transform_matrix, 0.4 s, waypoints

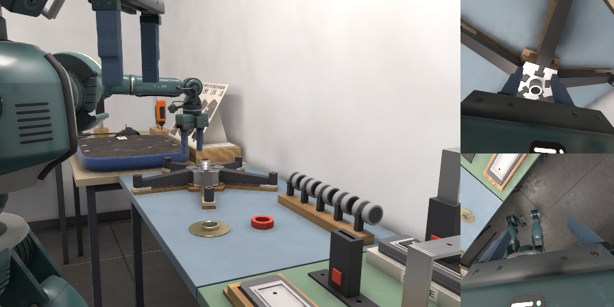R 358 -213 384, 0 0 -100, 0 -100 0, 110. L 218 685 122, 0 0 -100, 59 81 0, 54. Base. Camera 539 -689 391, -13 97 -20, 99 14 1
right matrix: 1.000 0.000 0.000 0.358 0.000 -1.000 0.000 -0.213 0.000 0.000 -1.000 0.384; gripper: 0.110
left matrix: -0.807 0.591 -0.004 0.218 0.591 0.807 0.004 0.685 0.005 0.001 -1.000 0.122; gripper: 0.054
base: 0.000 0.000 0.000

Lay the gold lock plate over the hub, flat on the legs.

right matrix: 1.000 0.000 0.000 0.358 0.000 -1.000 0.000 -0.213 0.000 0.000 -1.000 0.385
left matrix: -0.986 0.167 -0.014 0.270 0.167 0.986 0.002 0.532 0.014 0.000 -1.000 0.133; gripper: 0.070
